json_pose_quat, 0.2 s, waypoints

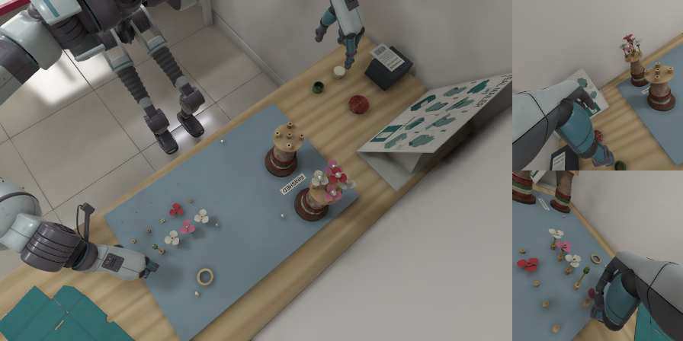R 795 -413 77, 1 0 -100, 86 51 1, 0, tips 24 43 132, 28 69 135, 9 55 83. L 678 361 294, 0 0 -100, -100 0 0, 68, tips 22 2 154, 21 -118 155, 9 -54 92. Base. Camera 1005 -210 949, -25 24 -94, 62 79 4
{"right": {"position": [0.795, -0.413, 0.077], "rotation": [0.003, 0.496, 0.868, 0.001], "gripper": 0.000, "thumb": [0.024, 0.043, 0.132], "index": [0.028, 0.069, 0.135], "middle": [0.009, 0.055, 0.083]}, "left": {"position": [0.678, 0.361, 0.294], "rotation": [0.002, 0.707, -0.707, 0.000], "gripper": 0.068, "thumb": [0.022, 0.002, 0.154], "index": [0.021, -0.118, 0.155], "middle": [0.009, -0.054, 0.092]}, "base": [0.000, 0.000, 0.000]}

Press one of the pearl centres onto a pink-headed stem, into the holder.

{"right": {"position": [0.797, -0.412, 0.127], "rotation": [0.000, 0.496, 0.868, -0.002], "thumb": [0.024, 0.046, 0.132], "index": [0.028, 0.065, 0.134], "middle": [0.009, 0.055, 0.084]}, "left": {"position": [0.679, 0.361, 0.293], "rotation": [0.004, 0.707, -0.708, -0.002], "middle": [0.009, -0.054, 0.093]}, "base": [0.001, 0.000, 0.000]}
